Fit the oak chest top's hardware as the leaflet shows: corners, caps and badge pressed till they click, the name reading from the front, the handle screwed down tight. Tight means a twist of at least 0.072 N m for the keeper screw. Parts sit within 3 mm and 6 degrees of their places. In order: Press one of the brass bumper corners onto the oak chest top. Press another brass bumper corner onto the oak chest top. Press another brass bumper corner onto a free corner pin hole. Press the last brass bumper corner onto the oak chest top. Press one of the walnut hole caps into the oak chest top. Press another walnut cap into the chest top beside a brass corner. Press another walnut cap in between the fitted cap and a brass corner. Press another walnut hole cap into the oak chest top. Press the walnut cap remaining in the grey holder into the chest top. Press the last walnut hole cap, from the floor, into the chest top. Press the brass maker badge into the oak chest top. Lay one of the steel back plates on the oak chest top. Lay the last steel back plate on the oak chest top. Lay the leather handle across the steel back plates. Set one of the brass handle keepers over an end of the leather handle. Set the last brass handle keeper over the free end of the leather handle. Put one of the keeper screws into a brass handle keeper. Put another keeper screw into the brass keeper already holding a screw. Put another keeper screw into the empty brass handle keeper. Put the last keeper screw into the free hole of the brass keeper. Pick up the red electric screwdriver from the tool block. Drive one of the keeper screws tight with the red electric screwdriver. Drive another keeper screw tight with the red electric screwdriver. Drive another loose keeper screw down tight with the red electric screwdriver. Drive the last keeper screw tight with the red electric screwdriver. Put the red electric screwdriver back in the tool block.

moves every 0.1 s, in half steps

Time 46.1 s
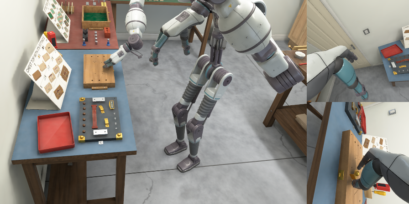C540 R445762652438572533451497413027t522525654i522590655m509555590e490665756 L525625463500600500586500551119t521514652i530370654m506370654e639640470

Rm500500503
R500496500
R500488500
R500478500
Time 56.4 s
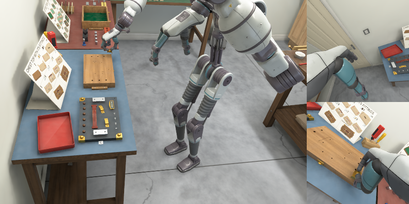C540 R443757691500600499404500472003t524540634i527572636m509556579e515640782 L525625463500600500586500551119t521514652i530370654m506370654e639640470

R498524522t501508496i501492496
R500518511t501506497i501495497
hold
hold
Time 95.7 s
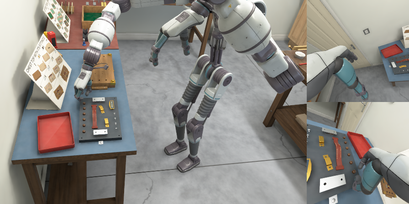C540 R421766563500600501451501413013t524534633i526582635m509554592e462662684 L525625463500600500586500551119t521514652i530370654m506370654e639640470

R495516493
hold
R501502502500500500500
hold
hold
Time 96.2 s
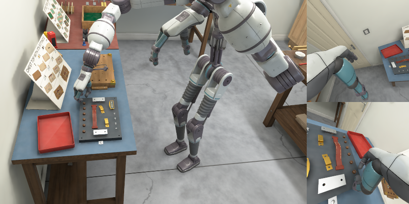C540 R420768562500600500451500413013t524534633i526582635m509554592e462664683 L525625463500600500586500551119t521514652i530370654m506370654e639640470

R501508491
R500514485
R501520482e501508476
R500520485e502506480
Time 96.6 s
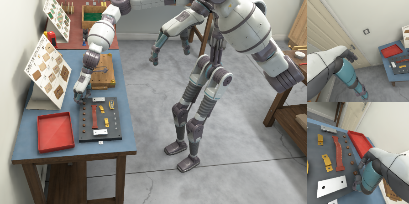C540 R420770560500600500451500413013t524534633i526582635m509554592e463665680 L525625463500600500586500551119t521514652i530370654m506370654e639640470

R501518491498498501500
R499516498
R500512500500500500500
hold
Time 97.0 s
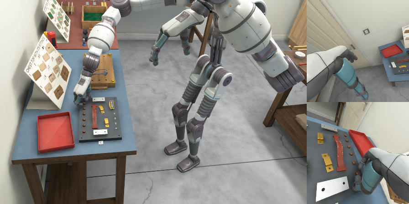C540 R420774558500600500452500412013t524534633i526582635m509554592e463667678 L525625463500600500586500551119t521514652i530370654m506370654e639640470

hold
Rt500502500i500498500
Rt500505500i500495500
hold
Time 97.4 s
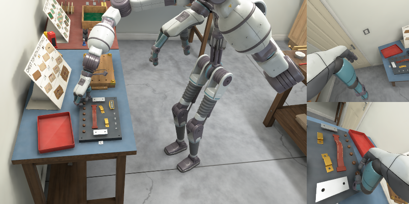C540 R420774558500600500452500413010t524536633i526580635m509554592e463667677 L525625463500600500586500551119t521514652i530370654m506370654e639640470

Ri500495500
Ri501495500
Rt500501500i501495500
Rt500502500i501495500
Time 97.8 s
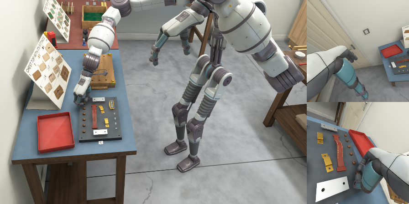C540 R420774558500600500452500413004t524540633i527575636m509554592e463667677 L525625463500600500586500551119t521514652i530370654m506370654e639640470

Rt500504500i500495500
Rt500504500i500495500
Rt500500499i500499499
Rt501503498i501497498m500500499
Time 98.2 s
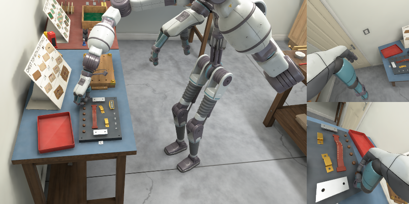C540 R420773558500600500452500413001t524541634i527571636m509554592e463667677 L525625463500600500586500551119t521514652i530370654m506370654e639640470

Rm500500497
R500498500t501505498i501496498
R500488500t500506498i500495498m500500496
R500476500m500500496
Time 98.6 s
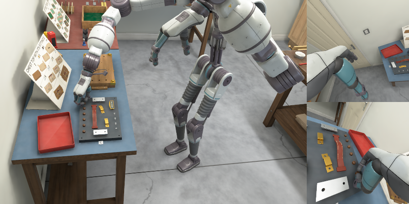C540 R420773558500600500452500413001t524541633i527570635m509554590e463666678 L525625463500600500586500551119t521514652i530370654m506370654e639640470

R500458500i501494497m500500496
R500446506i501495498m500500496
R497438529m500500496e491460541
R496444558m500500496e494456563
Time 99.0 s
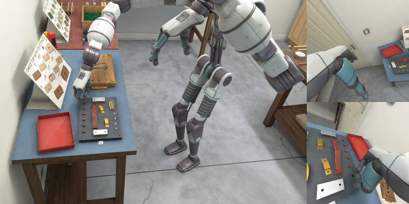C540 R420762561499600500452500413001t524541634i527571636m509554584e462661683 L525625463500600500586500551119t521514652i530370654m506370654e639640470

R492466586i501494497m500500496e500468582
R490488606t501507497i501493496m500501497e506480593
R490504615i501492496m500501498e512486597
R489502613t501509496m500502498e516486595
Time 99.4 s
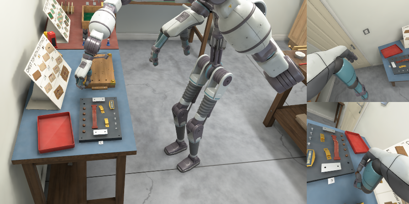C540 R419758578499600500451500413001t524541634i527570636m509555580e463655702 L525625463500600500586500551119t521514652i530370654m506370654e639640470

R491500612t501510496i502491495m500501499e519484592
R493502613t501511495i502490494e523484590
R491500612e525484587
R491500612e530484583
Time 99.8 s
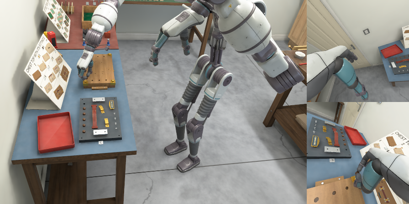C540 R417758602499600500452499413001t524541634i527571636m509556579e467652722 L525625463500600500586500551119t521514652i530370654m506370654e639640470

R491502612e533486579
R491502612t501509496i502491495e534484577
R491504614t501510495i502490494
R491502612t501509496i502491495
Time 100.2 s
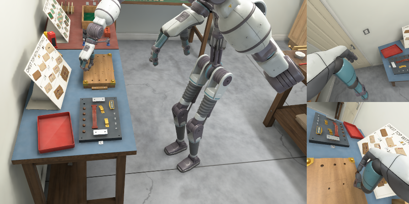C540 R415758629500600500452500413001t524541634i527570636m509556579e475649739 L525625463500600500586500551119t521514652i530370654m506370654e639640470

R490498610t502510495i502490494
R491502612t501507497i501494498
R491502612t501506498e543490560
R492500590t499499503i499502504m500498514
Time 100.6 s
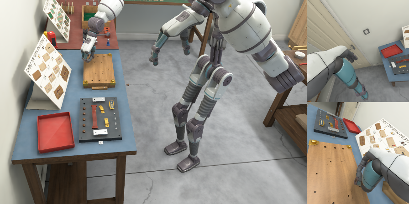C540 R414758650500600500451500413000t525548631i528563632m509556579e484648753 L525625463500600500586500551119t521514652i530370654m506370654e639640470

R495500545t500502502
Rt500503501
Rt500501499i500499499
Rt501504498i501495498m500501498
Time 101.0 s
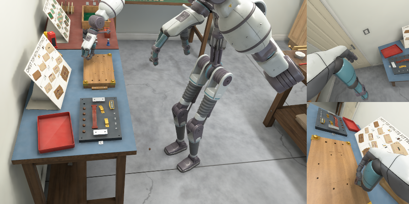C540 R413758659500600500452500413000t524549633i528566636m509554592e487648756 L525625463500600500586500551119t521514652i530370654m506370654e639640470

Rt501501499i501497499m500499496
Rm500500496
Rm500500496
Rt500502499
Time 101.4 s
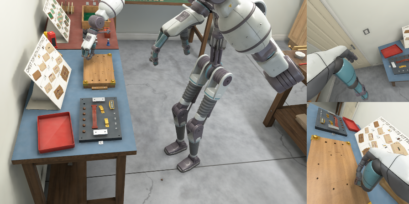C540 R413758659500600500451500413000t524548633i528564636m509554588e486647756 L525625463500600500586500551119t521514652i530370654m506370654e639640470

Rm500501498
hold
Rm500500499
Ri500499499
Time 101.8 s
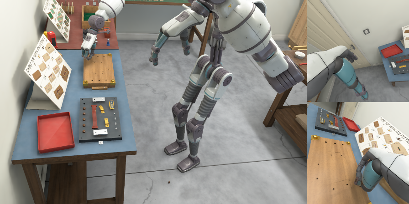C540 R413758659500600500451500413000t524548633i528564636m509555586e486647756 L525625463500600500586500551119t521514652i530370654m506370654e639640470

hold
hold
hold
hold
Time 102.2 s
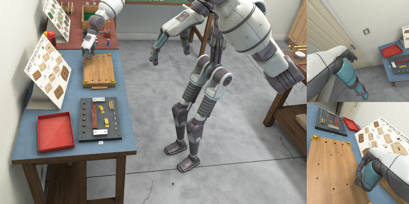C540 R413758659500600500451500413000t524548633i528565635m509554586e486647756 L525625463500600500586500551119t521514652i530370654m506370654e639640470

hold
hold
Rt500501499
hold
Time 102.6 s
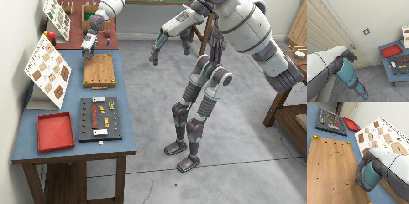C540 R413758659500600500451500413000t524548633i528565635m509554586e486647756 L525625463500600500586500551119t521514652i530370654m506370654e639640470

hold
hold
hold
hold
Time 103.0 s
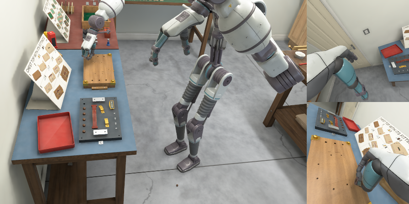C540 R413758659500600500451500413000t524548633i528565635m509554586e486647756 L525625463500600500586500551119t521514652i530370654m506370654e639640470

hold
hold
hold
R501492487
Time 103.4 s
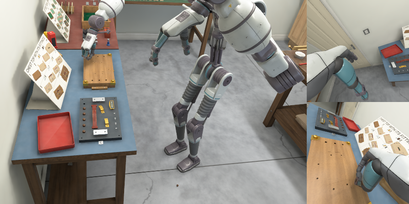C540 R413758659500600500451500413000t524548633i528565635m509554586e486647756 L525625463500600500586500551119t521514652i530370654m506370654e639640470

R503486471t500498500i499504500m500500502
R505488439t500491501i498512500m500500505
R509498412t501488501i498516500m500500507
R509502392t500489500m500499504
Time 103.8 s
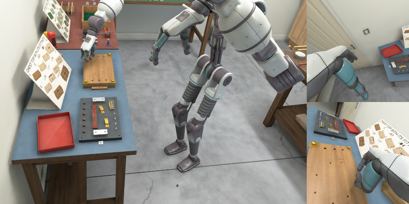C540 R414756650500600500451500413000t524543633i527572635m509554589e482648751 L525625464500600500586500551119t521514652i530370654m506370654e639640470

R509502388t500494500i499507500m500500503e454504431
R510502385e456502425
R510500385e459508422
R510498385e463512422
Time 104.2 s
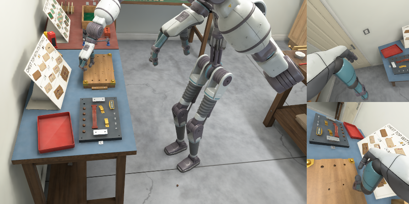C540 R416757623500600500451500413013t524535633i526582635m509554593e473649735 L525624463500600500586500551119t521514652i530370654m506370654e639640470

R514502388e464516420
R513502386e468516418
R510500383e471516415
R510500385e476516410
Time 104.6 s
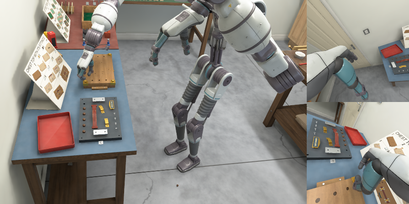C540 R418757602501600500451500413013t524535633i526582635m509554593e466652717 L525625463500600500586500551119t521514652i530370654m506370654e639640470

R511502387e478518407
R510500385e482516406
R513504386e486518404
R511502387e490516402
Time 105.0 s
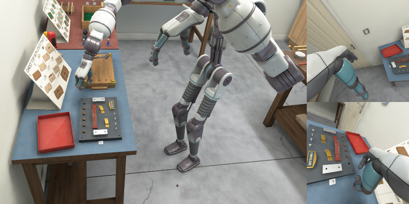C540 R421758574501600500452500413013t524535633i526582635m509554593e462656696 L525625463500600500586500551119t521514652i530370654m506370654e639640470

R510504390e494516403
R510526405e501526409
R509548427e506536422
R504550457
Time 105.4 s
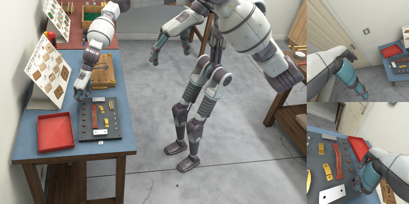C540 R422762553501600500452501413013t524535633i526582635m509554593e462661676 L525625463500600500586500551119t521514652i530370654m506370654e639640470

R500540480
R498520496
R500506500
hold
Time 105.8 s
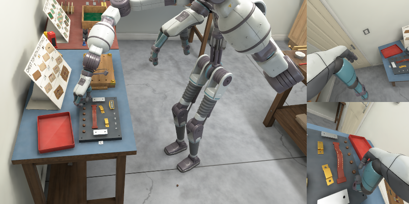C540 R422768551500600500452500413013t524535633i526582635m509554593e463664673 L525625463500600500586500551119t521514652i530370654m506370654e639640470

hold
hold
hold
R501508491
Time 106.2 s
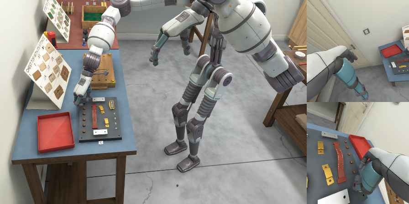C540 R422768551500600500452500413013t524535633i526582635m509554593e463665673 L525625463500600500586500551119t521514652i530370654m506370654e639640470

R502514484
R503520481
R498518486500502500500
R500518489
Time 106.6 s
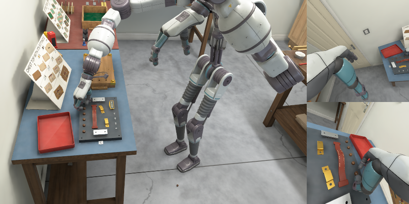C540 R423771547500600500451500413013t524535633i526582635m509554593e464667669 L525625463500600500586500551119t521514652i530370654m506370654e639640470

R499516498
R501510502
hold
hold
